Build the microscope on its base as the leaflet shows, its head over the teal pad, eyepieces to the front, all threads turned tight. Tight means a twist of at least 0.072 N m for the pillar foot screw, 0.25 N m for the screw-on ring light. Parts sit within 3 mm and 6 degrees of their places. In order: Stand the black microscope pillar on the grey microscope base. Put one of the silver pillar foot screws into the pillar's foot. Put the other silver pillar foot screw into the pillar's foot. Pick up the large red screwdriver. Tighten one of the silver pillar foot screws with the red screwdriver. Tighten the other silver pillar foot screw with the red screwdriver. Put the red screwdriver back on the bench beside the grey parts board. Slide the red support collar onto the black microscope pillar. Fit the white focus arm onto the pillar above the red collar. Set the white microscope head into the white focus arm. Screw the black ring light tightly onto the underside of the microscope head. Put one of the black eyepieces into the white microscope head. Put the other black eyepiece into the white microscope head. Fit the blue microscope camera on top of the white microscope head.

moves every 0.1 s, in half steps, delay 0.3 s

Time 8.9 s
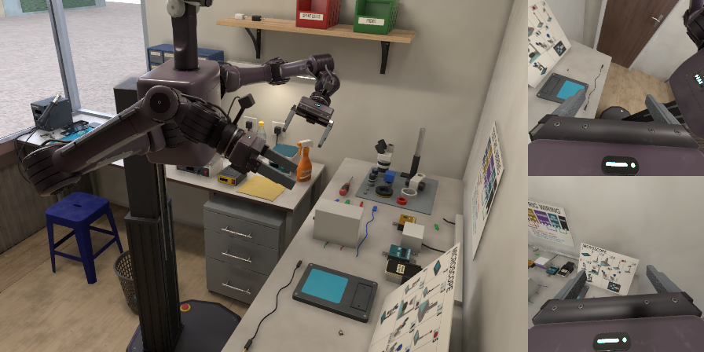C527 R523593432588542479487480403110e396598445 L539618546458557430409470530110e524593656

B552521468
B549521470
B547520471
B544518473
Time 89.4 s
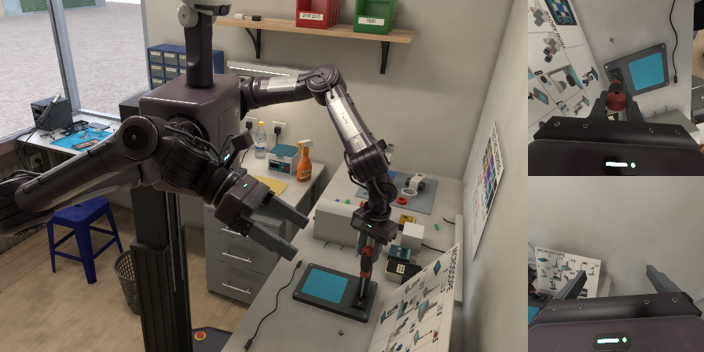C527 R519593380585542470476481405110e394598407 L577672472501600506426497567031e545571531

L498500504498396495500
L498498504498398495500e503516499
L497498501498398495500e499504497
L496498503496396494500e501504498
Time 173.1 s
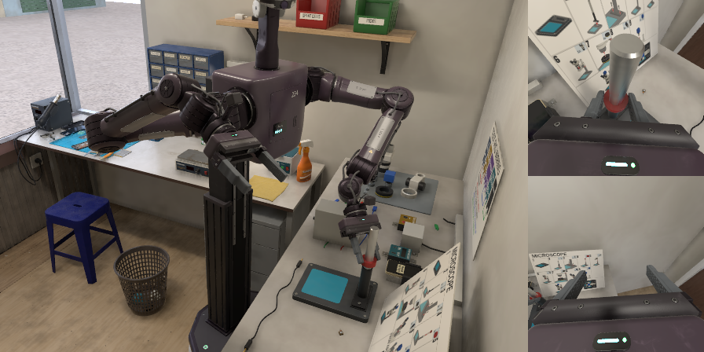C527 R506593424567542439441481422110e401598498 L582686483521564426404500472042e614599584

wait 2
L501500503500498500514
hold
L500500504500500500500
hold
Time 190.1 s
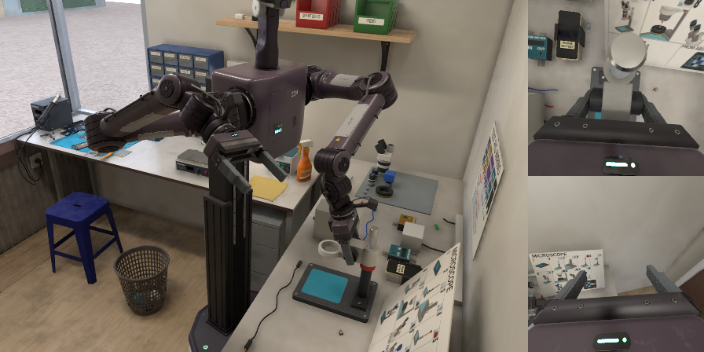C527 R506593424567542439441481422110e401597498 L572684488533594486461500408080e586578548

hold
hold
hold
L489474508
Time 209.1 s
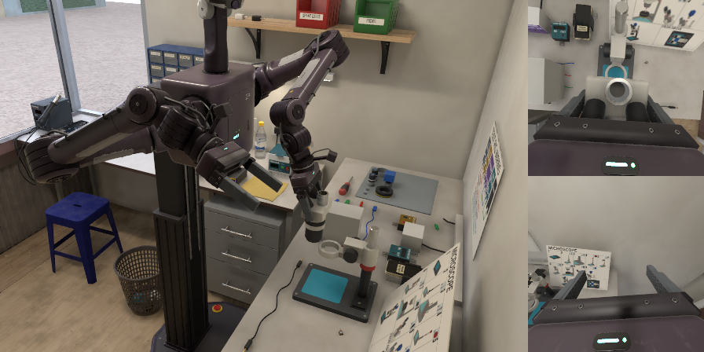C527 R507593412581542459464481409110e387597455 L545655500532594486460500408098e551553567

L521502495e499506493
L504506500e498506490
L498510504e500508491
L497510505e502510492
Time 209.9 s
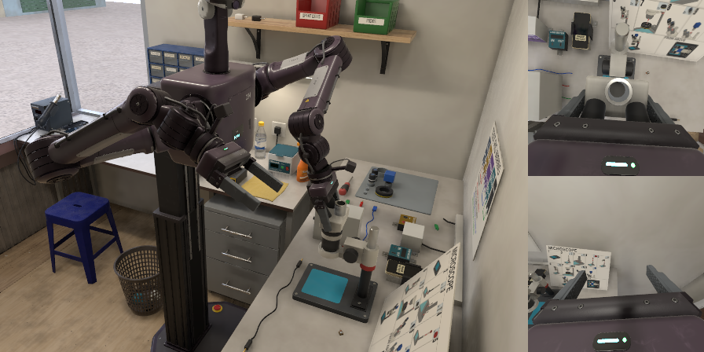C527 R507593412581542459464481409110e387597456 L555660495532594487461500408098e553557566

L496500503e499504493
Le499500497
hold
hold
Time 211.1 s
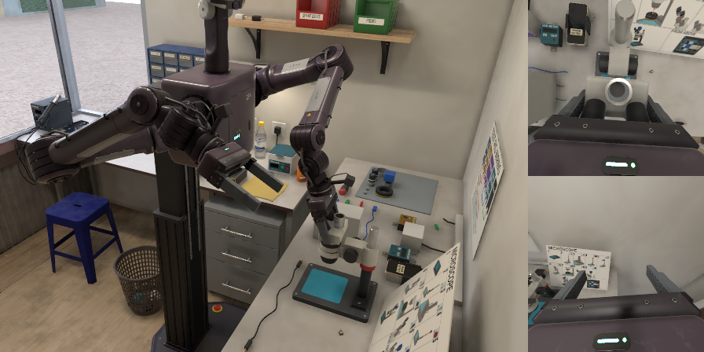C527 R507593412581543459464481409110e387597455 L556670495532594487461500408098e554563563

L498500504500500500512
hold
hold
hold
hold
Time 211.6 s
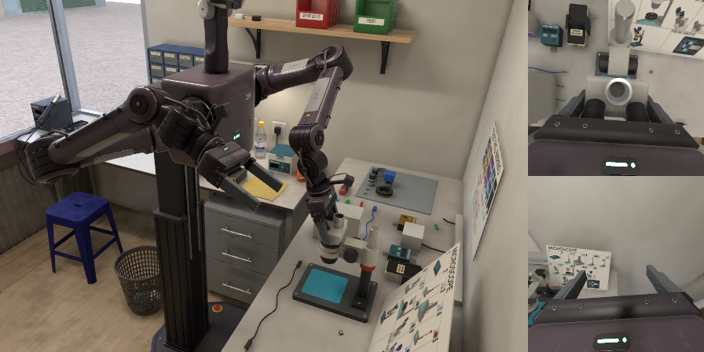C527 R507593412581542459464481409110e387597455 L555670495533593486461500408098e554563563

hold
hold
hold
L492476507
L484450510
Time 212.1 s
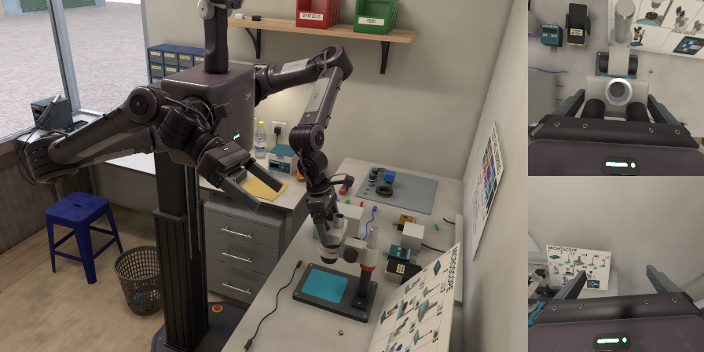C527 R507593412581542459464481409110e387597455 L555670495532594487461501408110e554564563

L479434510e487458516
L480426513e486454520
L494416517499498497500e488454530
L510412530498494495500e490454542
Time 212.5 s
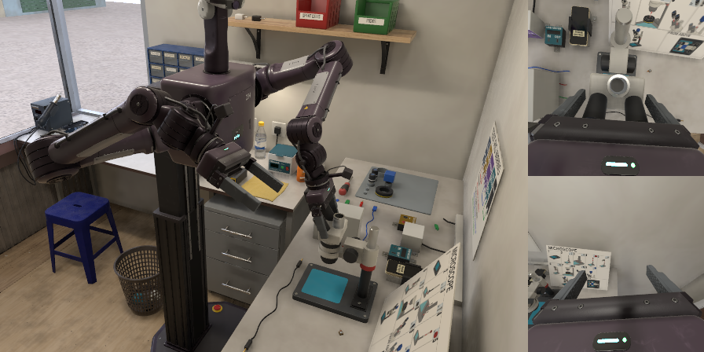C527 R507593412581542459464481409110e387597455 L553663496532594487461500408110e554561564

L531440563497488492500e501466561
L549476594496482489488e513480573
L558502607496482487500
L559518605497482487500
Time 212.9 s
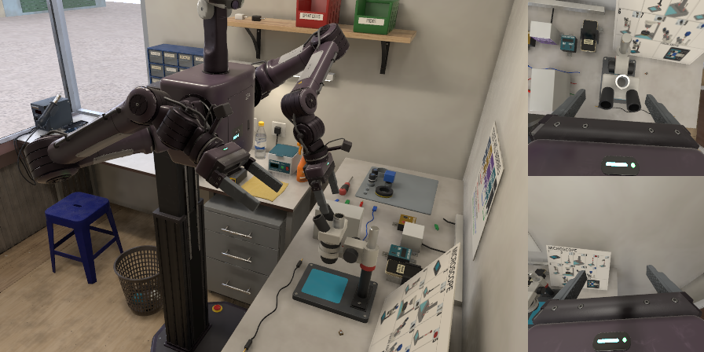C527 R507593412581542459464481409110e387597455 L554645501536592486463500407110e551550572

L556530602497482487500
L556536599499484488500e515516563
L556540599498484490500e513520560
L556542599499482488500e515526559
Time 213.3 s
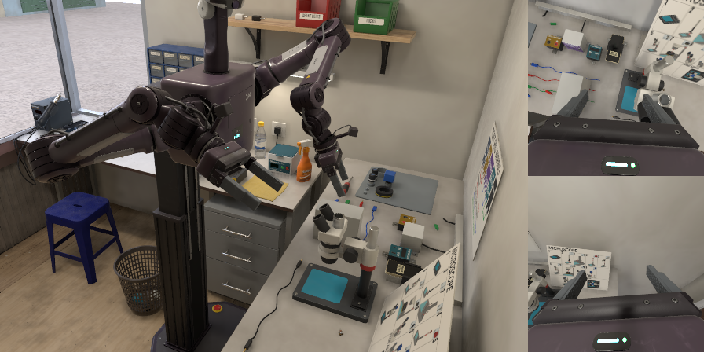C527 R507592412581542459464480409110e387597455 L567647524546588489477500403098e555548589

L555548597499482488500e515534555
L553552596499484488500e519556570
L553550596499484488500e518580589
L552552597500484487500e508598600
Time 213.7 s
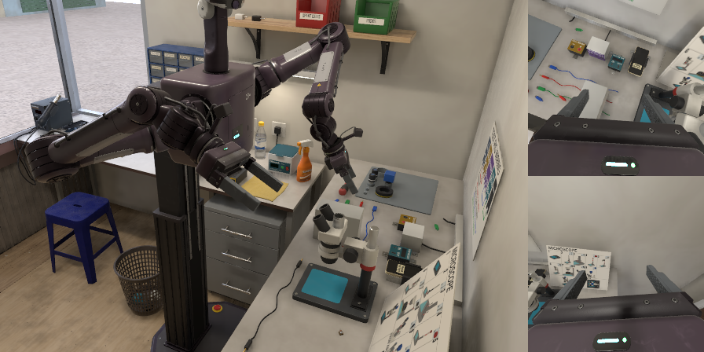C527 R507593412581542459464481409110e387597455 L580656545554584495490500401098e559553604

L550554597500484487500e493606604
L548556596500484487500e474604606
L547556595500484487500e452592601
L546556597501486485500e442572594
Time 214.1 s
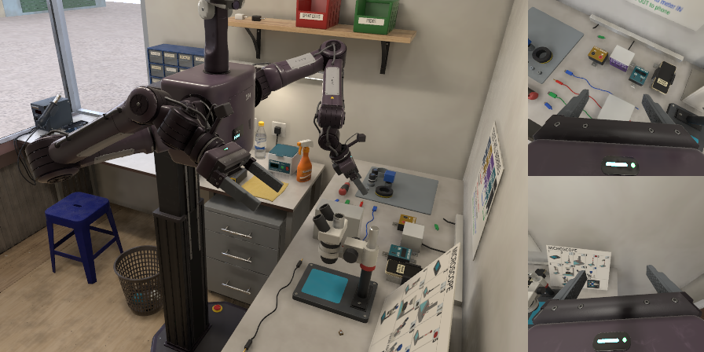C527 R507593412581542459464481409110e387598455 L592668566562579501502500400098e562569623

L546554597501486485500e436552580
L547554595501486485500e438542565
L546552597504486484500e447536547
L543550597504488482500e463526529
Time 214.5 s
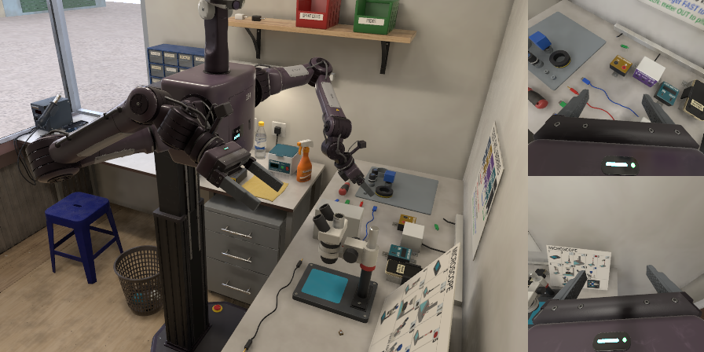C527 R507592412581542459464481409110e387598455 L604683590569571511515500401098e549592650

L542548595503490481500e479520514
L543548593503490481500e492526503
L544548596503490481500e504530493
L544544596504490479500e509536487
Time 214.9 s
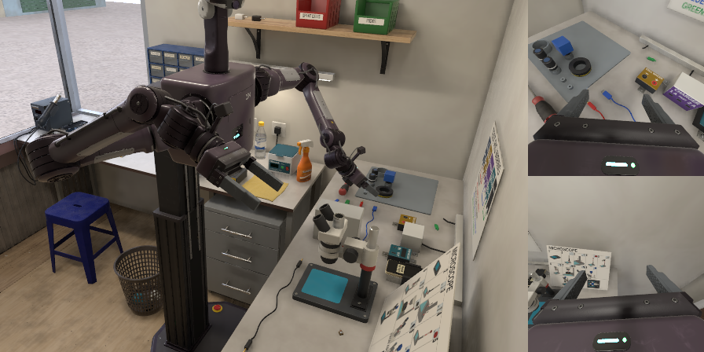C527 R507592412581542459464480409110e387597455 L613694609575563520525501403098e542597656

L547542590504490479500
L547540584505492480500
L544530560504494484500
L537520534501496489500
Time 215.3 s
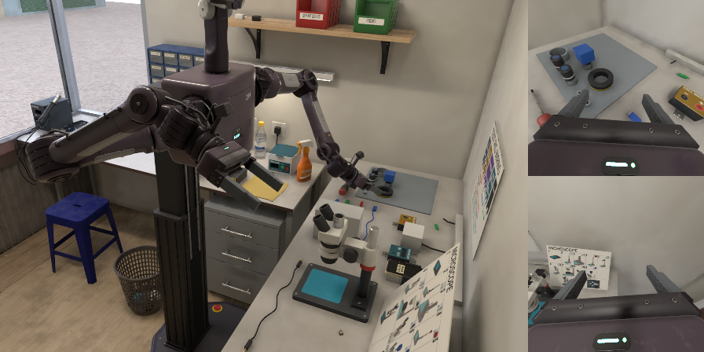C527 R507592412581542459464480409110e387598455 L622705632580552530534501406098e541603656

L524510510
L509502500
hold
L501498498
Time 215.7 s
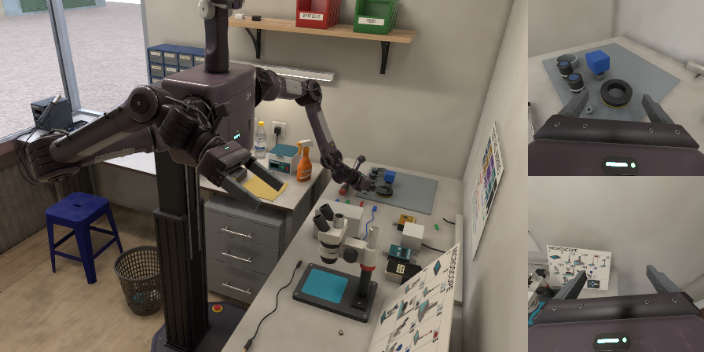C527 R507592412581543459464480409110e387597455 L631711645583542535539500408098e545611650

hold
hold
hold
hold
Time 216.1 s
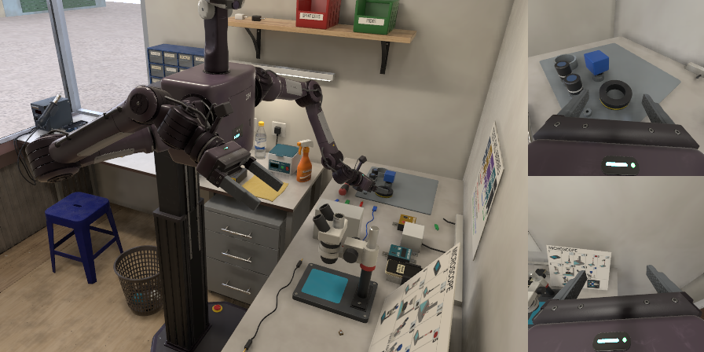C527 R507592412581542459464480409110e387598455 L632711645584542535539500408098e546611650

L496498498
L497498496
hold
hold
hold
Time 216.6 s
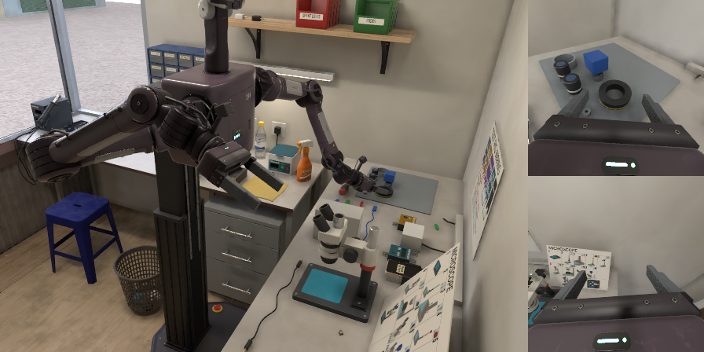C527 R507592412581542459464480409110e387598455 L632711645584543535539500408098e546611649

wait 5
L508516506
L518532513501500498500
L529532514
L530522515
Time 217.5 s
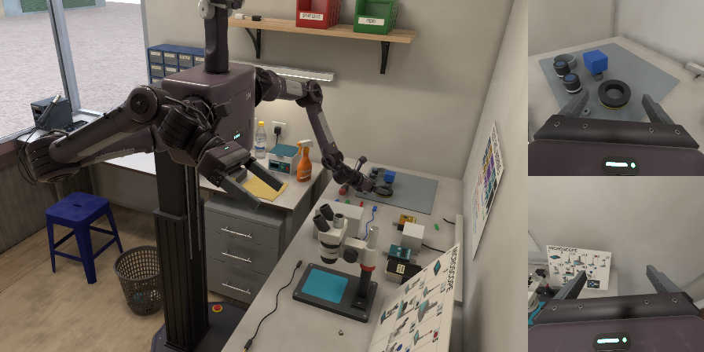C527 R507592412581542459464480409110e387598455 L632711644584543535539500408098e546612649

L525514512
L516508508
L507502504500498500500
hold
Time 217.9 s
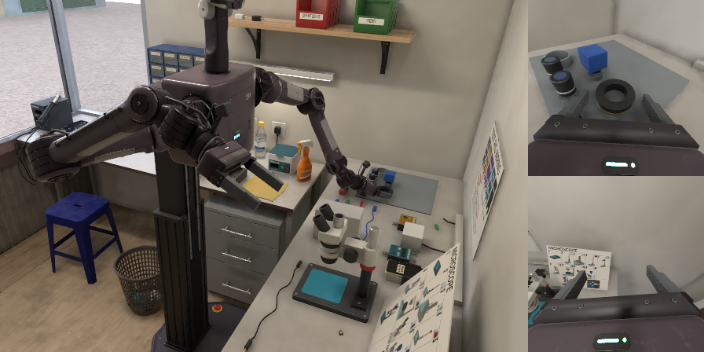C527 R507592412581543459464480409110e387598455 L639718648584542535539500408098e548619643

hold
L499498502500500500460
L499498502500500500460
L497498501500500500460
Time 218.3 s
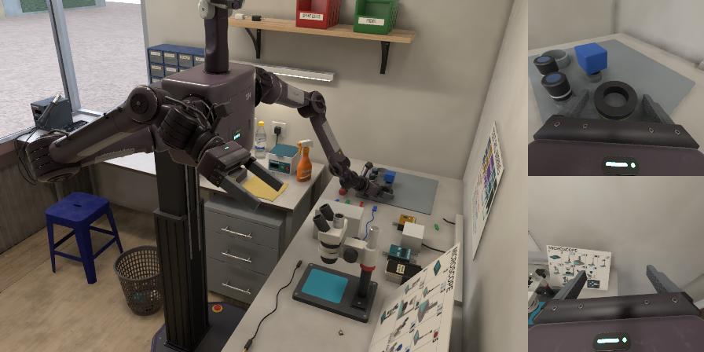C527 R507592412581542459464480409110e387598455 L641719648584542536539500408098e549620642

hold
L498498499500500500460
L498498499500500500490
L498498499500500500490
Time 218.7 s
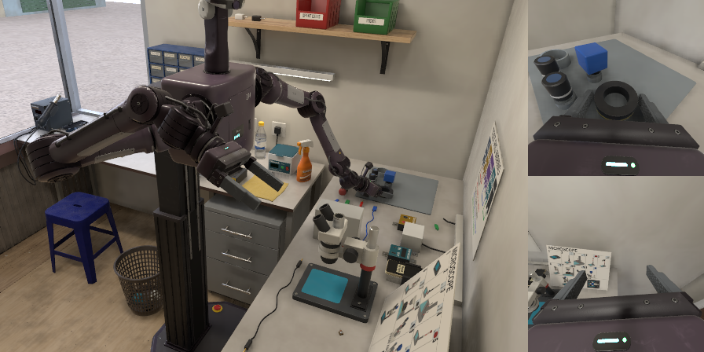C527 R507592412581542459464480409110e387598455 L641719649583542536539500408075e549620642

L500498500500500500490
hold
hold
L497498501
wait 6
R509506522504488506500 L496478496500504500500
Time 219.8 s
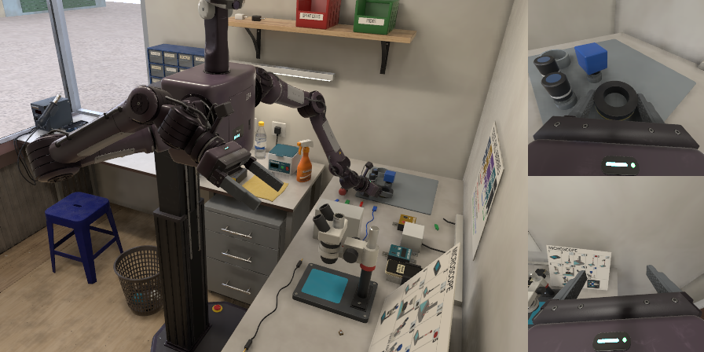C527 R507592412581542459464480409110e387598455 L641719648583542536539500408075e549620642

R521516548506474514466 L490456484500510500500
R533536568506464519500 L474444454500516500500
R543556584507460521500 L459440421500522500500
R547564588505458525500e547478441 L451440406500524500500
R549566589504456527500e566478430 L447442400500524500500e475474532
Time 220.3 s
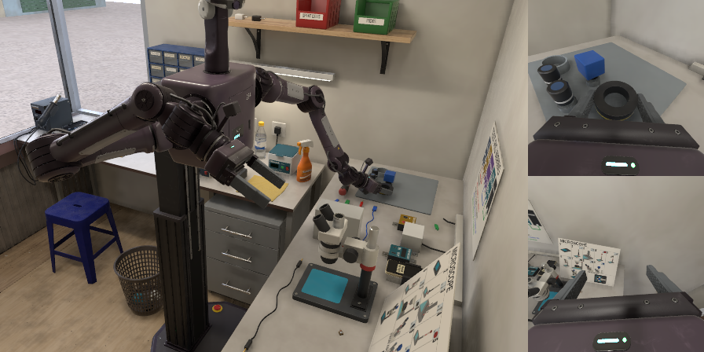C527 R511595419582549471477481404110e388596453 L639713646585542531535500406075e548616645

R548564587503456530500 L444446396499524502500e475484528
R547560586498458530500 L444448396499524502500e481484520
R547556584496460531500 L444448396499526502500
R546554583493460532500 L443450395499526502500
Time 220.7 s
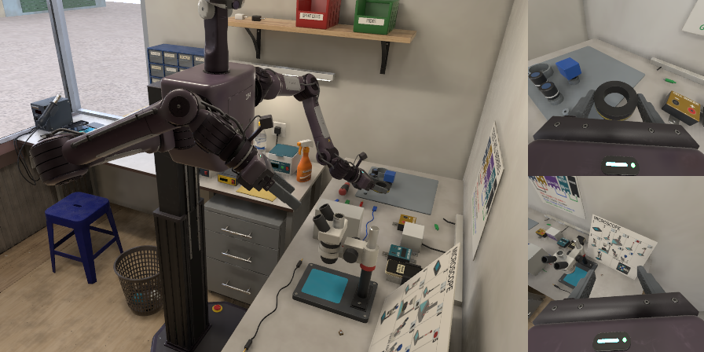C527 R522610439575566499513484402076e398591441 L628701625589544516517501402075e543607654

R546550583491460531500 L443452395499526502500
R547548584488462530500e672498469 L441456395501528503500
R547546584485462530500e671472494 L438458395501528503500
R545544585480462530500e665448515 L436460395499530502500
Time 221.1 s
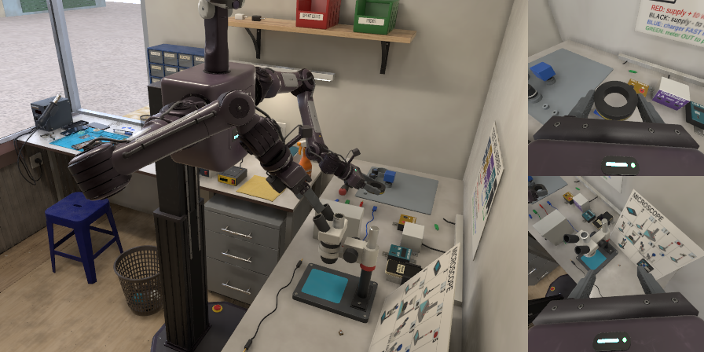C527 R534622457554582517546488412076e425588424 L615690601589546499498500400075e539603658

R545544585477464529500e657432538 L434464395499532502500
R546546588478464527500e652424562 L433466393501532503500
R543548584476464526500e642422587 L431472392501534503500
R538550577476466521500e625428603 L429476391499536502500
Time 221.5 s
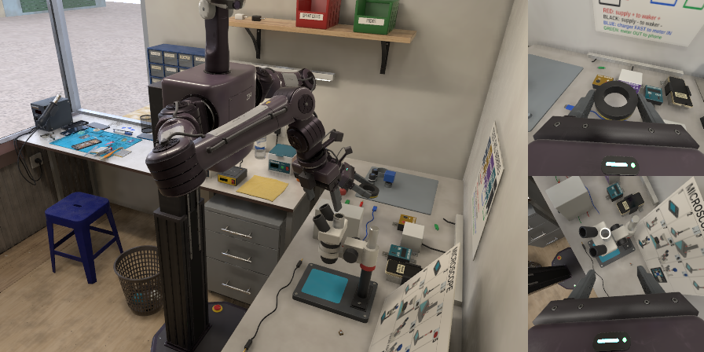C527 R546635478524596517575493434076e471579424 L600680575585548477473501404075e540603657

R526548555479472516500e592450593 L425484391500538500500
R514540534484478510500e561472571 L420492391500540500500
R504524515492488503500e530488538 L416504391500542500500
L414516395499544497500e526536457
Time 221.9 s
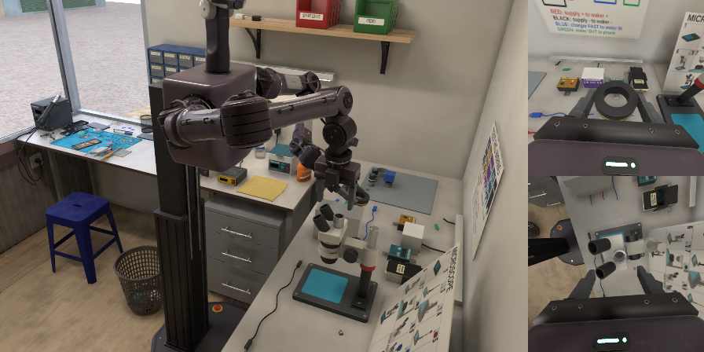C527 R555644493505600505588498453076e493566439 L586675554576549458452501413075e544605653

L415534402497546496500
R496498498502500501500 L417552412495548497500
L423570430493548496500
L431580450491544496500e501546462
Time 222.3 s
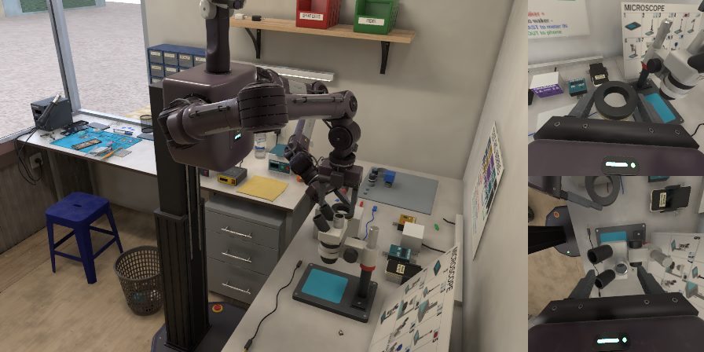C527 R556649496502600499592498460076e501562448 L568677531559548436426501433075e551611644

L450570471493536496500e494538477
L468552488495526497500
L484530496498516499500
L492512498
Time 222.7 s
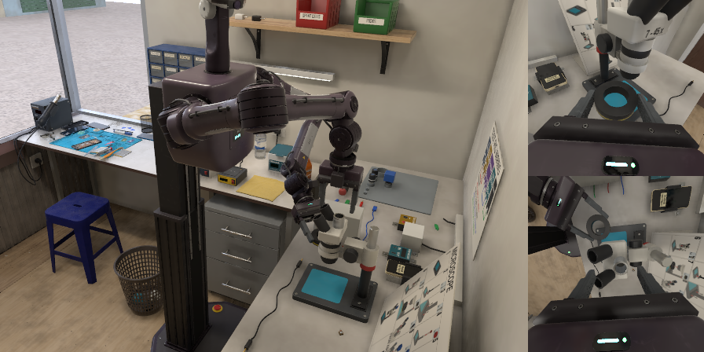C527 R557649495501600500592499460076e501562448 L552693517535543417408501462075e553621634

L498502499500502500500
hold
L499498502
hold
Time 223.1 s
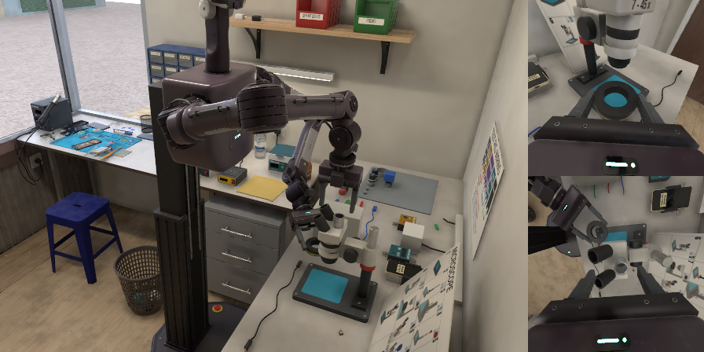C527 R556649496501600500592499460076e501562448 L549698515527541413404501471075e553624632

hold
hold
R496498500
R494498499
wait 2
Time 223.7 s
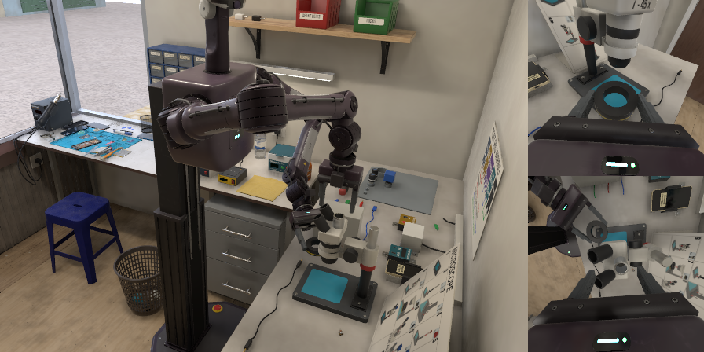C527 R556649496501600500592499460076e501562448 L550698516526541413404501471075e553624632

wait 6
R494520499498498499500e503498504
R493542496e505500507
R495554497e511512505
R498558499
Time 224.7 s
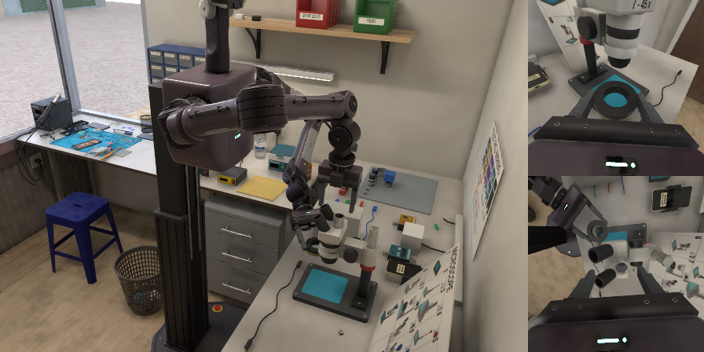C527 R556649495501600500592499460076e501562448 L550698516526541413404501471075e553624632

R498558499
R498554499
R498540499
R496526500
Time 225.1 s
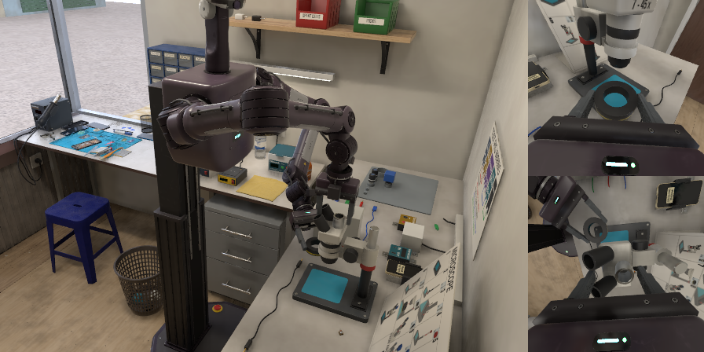C527 R555660495501600499592498461076e503564449 L550698516526541413404501471075e553624632

R496512500
hold
hold
R498498499501500498460
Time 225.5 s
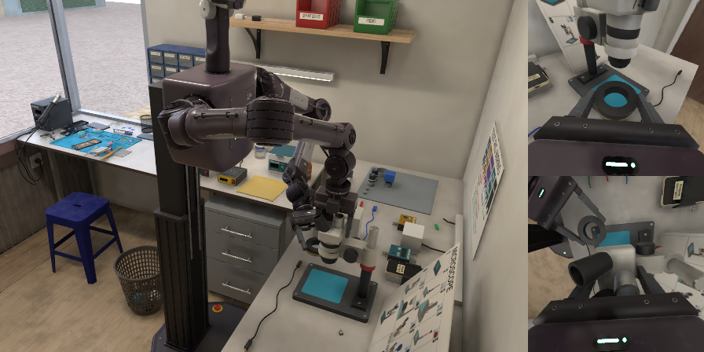C527 R555670495501600499592498461076e505570449 L550698516526541413404501471075e553624632

R498498499501500498460
R498498499500500500460
R497498501500500500460
R497500501500500500460
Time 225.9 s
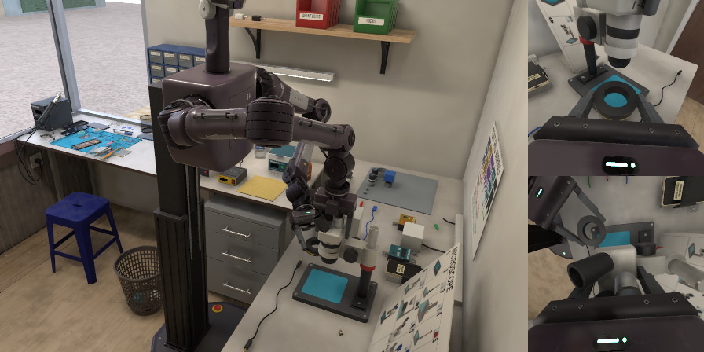C527 R555670495502600499592498461076e505570449 L550698516526541413404501471075e553624632

R497500501500500500490
R496500500500500500490
R496500500500500500490
hold
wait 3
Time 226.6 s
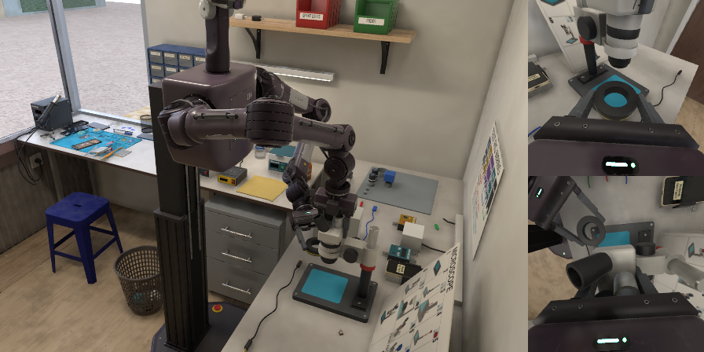C527 R556670495502600499592498461062e505570449 L550698516526541413404501471075e553624632

L504498478
L510498453
L513498442
L514496440498500499500
L515496443
L513496446
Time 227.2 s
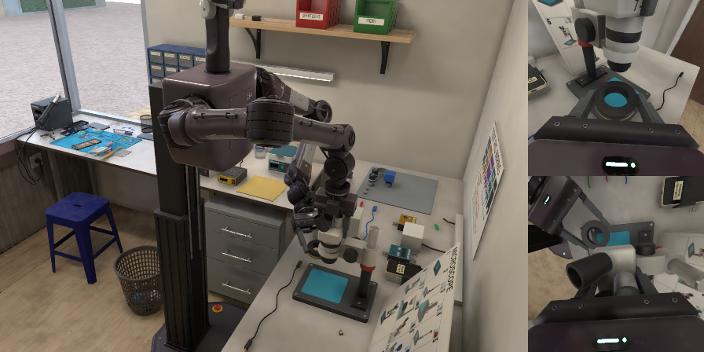C527 R556670495502600499592498460062e505570448 L551698511526541413404501471075e554625628

L510492458501498498500
L504488473
L501486489
L499486497
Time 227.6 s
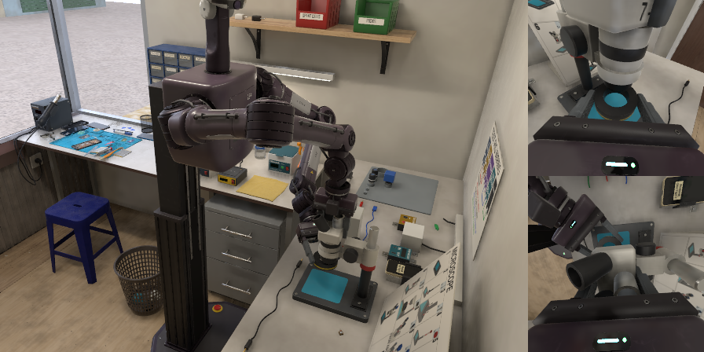C527 R556670495502600499592498461062e505570448 L555698498526540412404501472075e556628619

L497486501
L497488501
L497492501
hold
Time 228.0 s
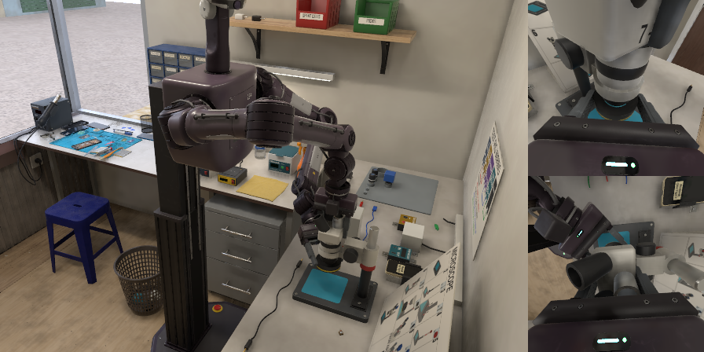C527 R556670495502600499592498461062e505570448 L556696494527541413404502471075e557628616

hold
R496500500500546500500
R496500500500590500500
R496500500501606498500
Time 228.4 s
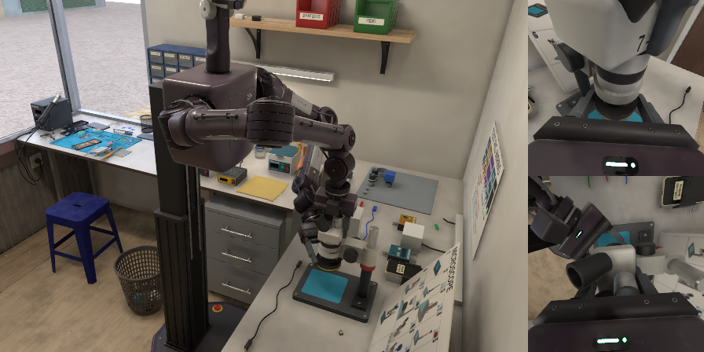C527 R556670495502600499592498461062e505570448 L556695494527541413404501471075e557628617

R495500497501608498500e504508502
R494500499503608499500e503500504
R496500500500606500500e504504502
R496500500500606500500e504500504
